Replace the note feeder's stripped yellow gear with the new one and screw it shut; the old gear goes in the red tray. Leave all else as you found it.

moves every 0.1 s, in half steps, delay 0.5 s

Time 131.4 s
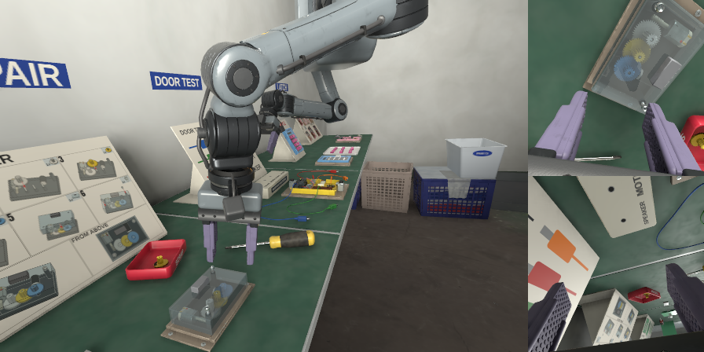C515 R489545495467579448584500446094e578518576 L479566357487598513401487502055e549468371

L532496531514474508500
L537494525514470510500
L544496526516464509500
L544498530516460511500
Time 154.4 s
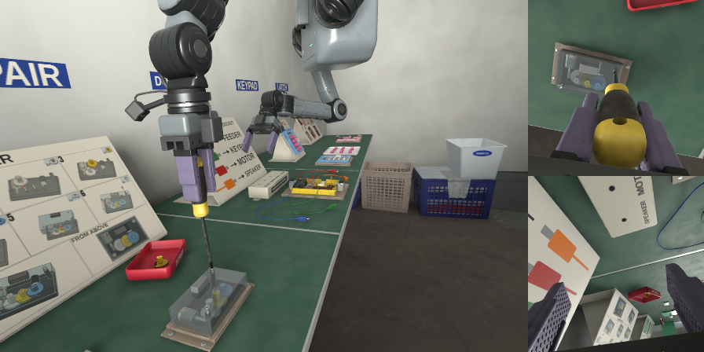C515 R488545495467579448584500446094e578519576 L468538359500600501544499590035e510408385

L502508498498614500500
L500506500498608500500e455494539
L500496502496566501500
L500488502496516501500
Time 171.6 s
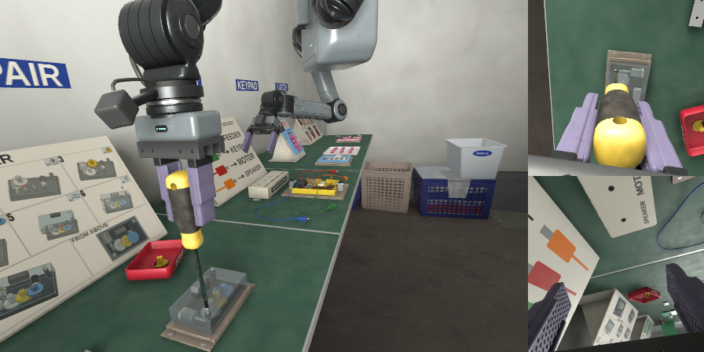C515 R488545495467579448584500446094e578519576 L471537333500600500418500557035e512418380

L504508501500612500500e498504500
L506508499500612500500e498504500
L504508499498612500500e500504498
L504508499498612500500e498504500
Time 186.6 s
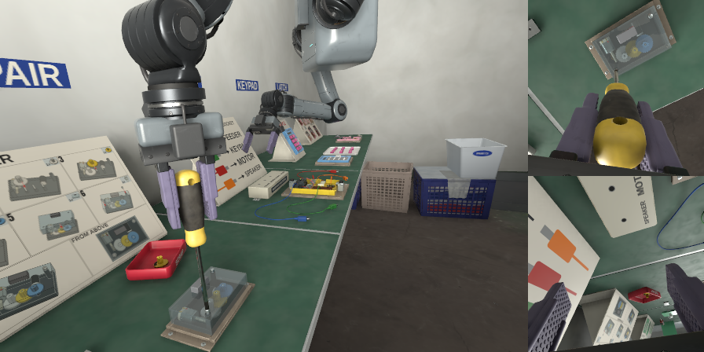C515 R489545495467579448584500446094e578519576 L471538334500600500594500535035e507417383

L500490502498516500500
L500488500498456500500
L500492498500410500500
L500498500500392500500
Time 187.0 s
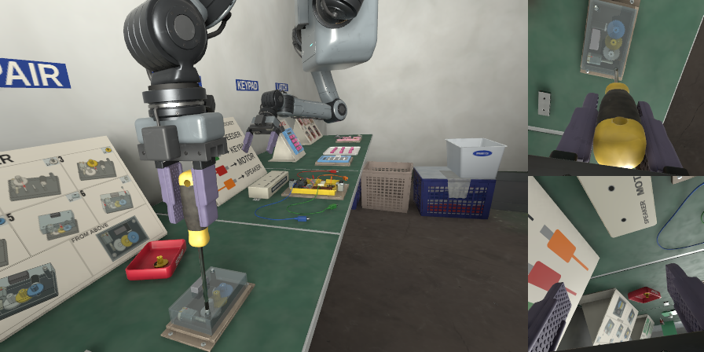C515 R489545495467579448584500446094e578519576 L471538333500600501589501454035e503417386

L500500500500390500500
L500500500500390500500
L500500500500388500500
L500500500500388500500
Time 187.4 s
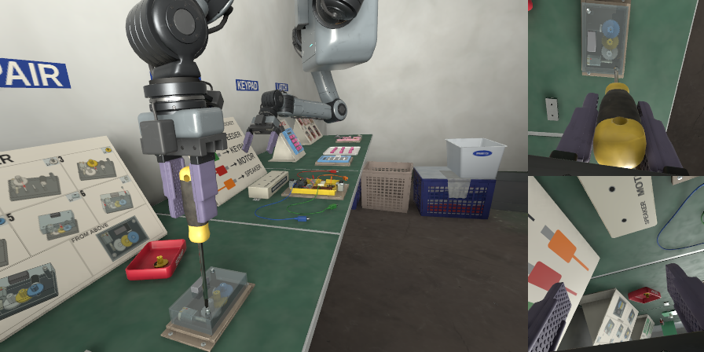C515 R489545495467579448584500446094e578519576 L471536334500600500591500459035e501416388

L498500500500388500500
L500500500500390500500
L500500500500390500500
L500500500500388500500
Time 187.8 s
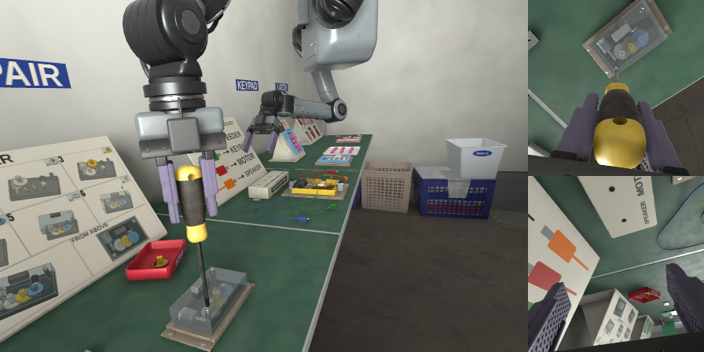C515 R489545495467579448584500446094e578519576 L471536334500600500591500542035e508415383

L500500500500388500500
L500498500500390500500
L500500500500388500500
L500500500500388500500
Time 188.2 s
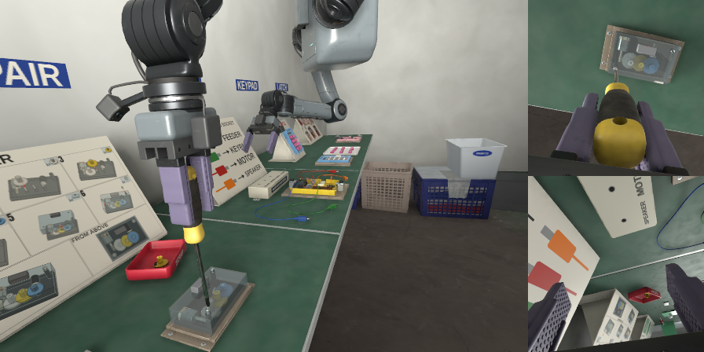C515 R489545495467579448584500446094e578519576 L471536334500600500527500596035e514417379

L500500500500390500500
L500500500500388500500
L500500500500388500500
L500500500500388500500
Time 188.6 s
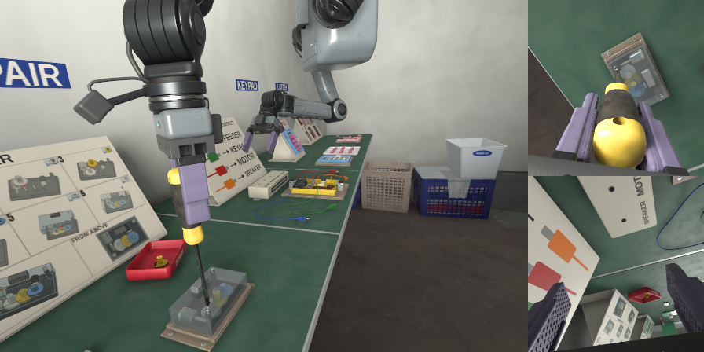C515 R489545495467579448584500446094e578519576 L471536334500600500445500583035e520421375

L500500500500388498500
L500500500500390500500e498502500
L498500500500390500500e494494503
L498498500500388500500
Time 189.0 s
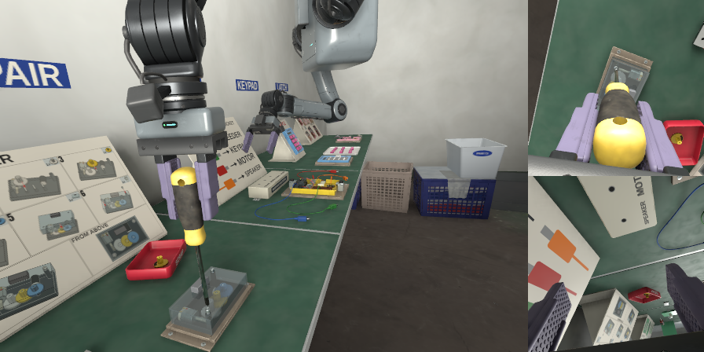C515 R489545495467579448584500446094e578519576 L472536334500600500401500512035e524425372

L500500500500386500500e500500500
L502500500500388500500
L498498500500388500500e500500500
L500500500500388500500e500500500
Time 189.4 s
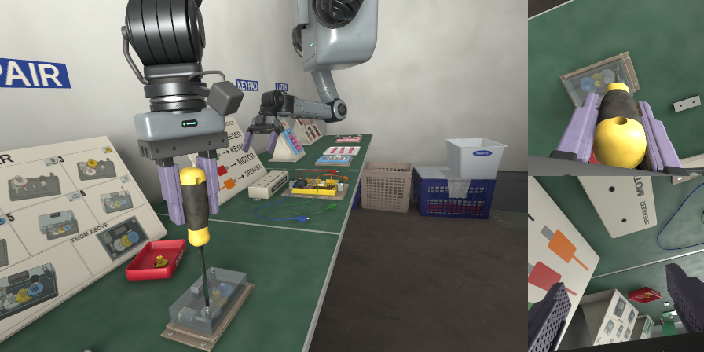C515 R489545496467579448584500446094e578519576 L472536334500600500425500433035e526428371

L498498500500388500500e502498500
L500500500500388500500e500500500
L500500498500396500500
L500500498500436500500e500500500
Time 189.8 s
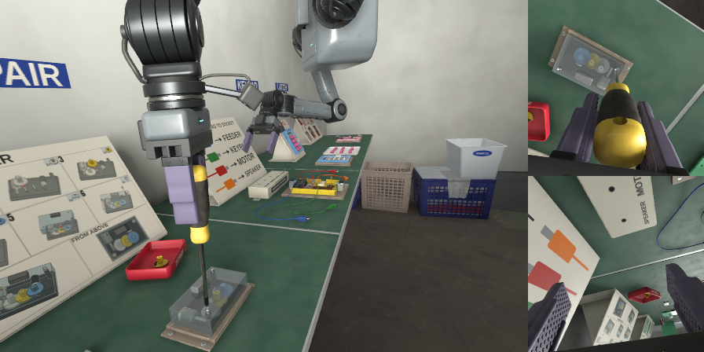C515 R489545495467579448584500446094e578519576 L471536334500600500502500400035e526428371

L502500500500478500500
hold
hold
L498500500
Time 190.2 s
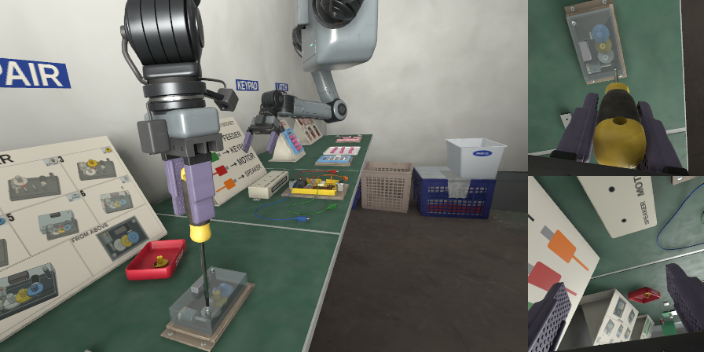C515 R489545495467579448584500446094e578519576 L471536334500600500577500436035e525428371

L496502499
L498510498
L500516500500506500500
L502512502500546500500
L500508502500590500500
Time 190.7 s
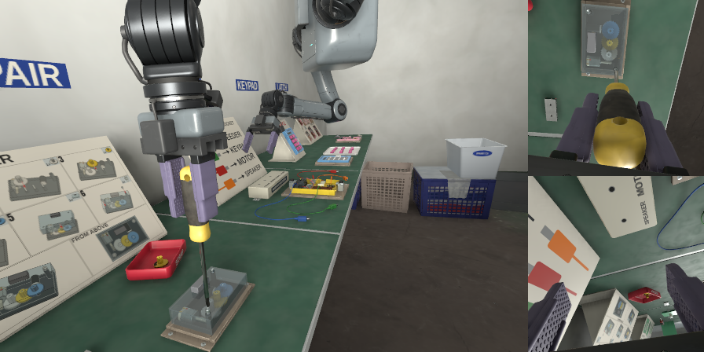C515 R489545495467579448584500446094e578519576 L472536334500600500587500452035e526428371

L500508502498610500500
L502508502498614502500
L502508500500614502500
L502508500500614500500
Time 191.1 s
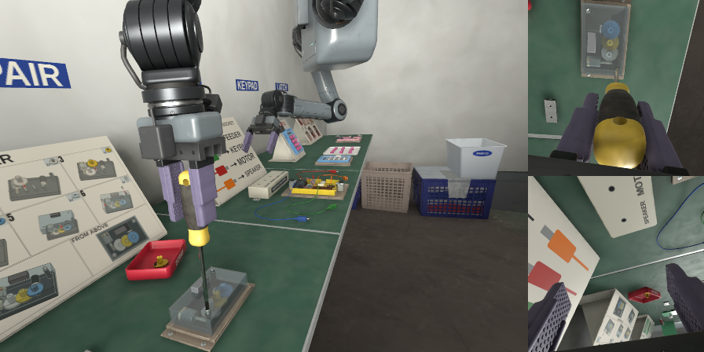C515 R489545495467579448584500446094e578519576 L471538334500600500587500450035e524429372

L500508502498614500500
L502508502498614502500
L502508502498614502500
L500508502498614500500e469484520
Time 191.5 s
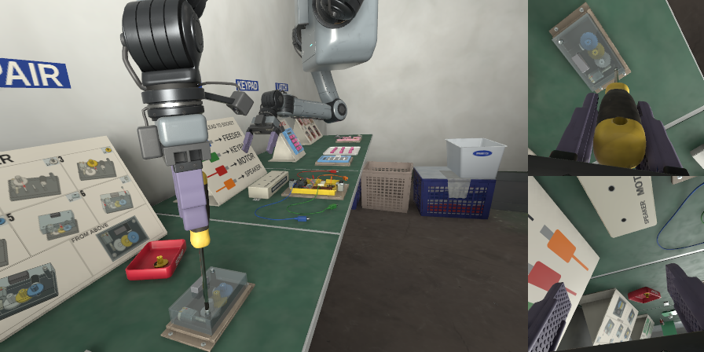C515 R489545495467579448584500446094e578519576 L471538334500600500528500404035e522425373

L500508502498616500500e466486523
L500508502498616500500e470488522
L500508500498614502500e469494520
L500508500498614502500
